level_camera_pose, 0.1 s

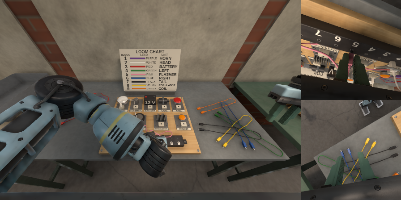R 466 310 213, -8 96 -28, -96 0 30, 30. L -2 472 216, -7 78 62, -99 1 -13, 11. Base. Head 0 45. Camera 544, 0 70 71, 100 0 0
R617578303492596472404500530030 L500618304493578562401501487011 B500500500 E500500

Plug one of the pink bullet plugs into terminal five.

L500620304493578562401501488000
